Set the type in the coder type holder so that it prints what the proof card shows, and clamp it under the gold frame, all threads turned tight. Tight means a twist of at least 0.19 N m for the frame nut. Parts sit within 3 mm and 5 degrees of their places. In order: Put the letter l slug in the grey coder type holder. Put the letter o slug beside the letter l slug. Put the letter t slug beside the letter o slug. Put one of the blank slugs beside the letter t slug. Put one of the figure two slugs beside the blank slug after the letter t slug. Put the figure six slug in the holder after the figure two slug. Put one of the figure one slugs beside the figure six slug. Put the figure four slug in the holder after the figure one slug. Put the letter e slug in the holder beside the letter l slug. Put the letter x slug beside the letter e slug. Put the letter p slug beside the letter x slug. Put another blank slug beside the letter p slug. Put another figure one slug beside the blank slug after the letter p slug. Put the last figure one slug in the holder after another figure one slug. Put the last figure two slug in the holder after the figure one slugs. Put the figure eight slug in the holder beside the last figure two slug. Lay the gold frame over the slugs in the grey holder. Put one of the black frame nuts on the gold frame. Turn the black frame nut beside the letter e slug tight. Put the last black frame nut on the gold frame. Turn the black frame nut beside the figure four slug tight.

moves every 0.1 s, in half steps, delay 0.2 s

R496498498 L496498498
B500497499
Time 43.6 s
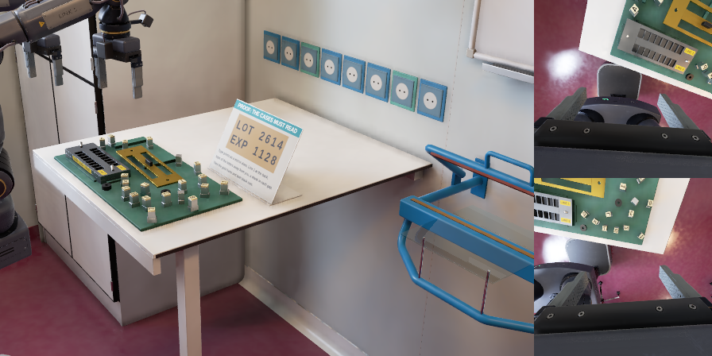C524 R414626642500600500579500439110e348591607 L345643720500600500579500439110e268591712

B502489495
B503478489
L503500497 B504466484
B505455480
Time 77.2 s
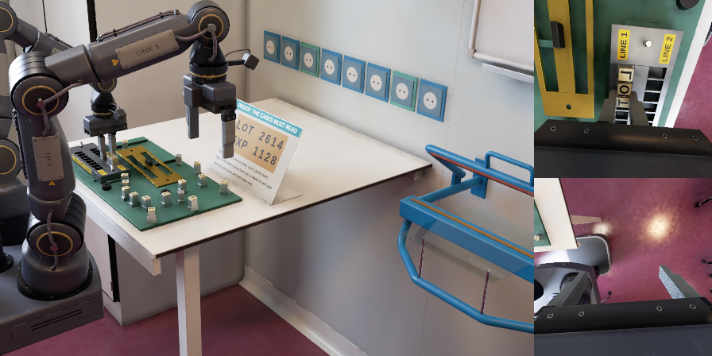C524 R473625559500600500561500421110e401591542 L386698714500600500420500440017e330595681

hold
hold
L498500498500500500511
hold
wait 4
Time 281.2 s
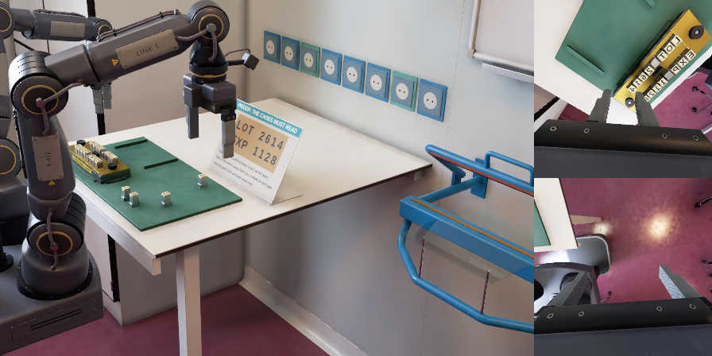C524 R473625559500600500561500421110e401591542 L379670738500600500467500406036e329594680

hold
hold
hold
hold
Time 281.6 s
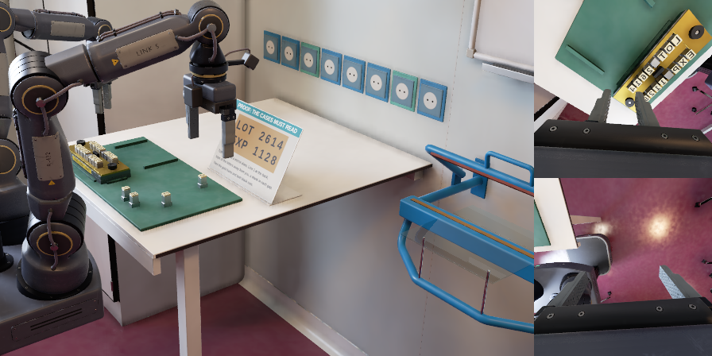C524 R473625559500600500561500421110e401591542 L379670738500600500467500406036e329594680

done
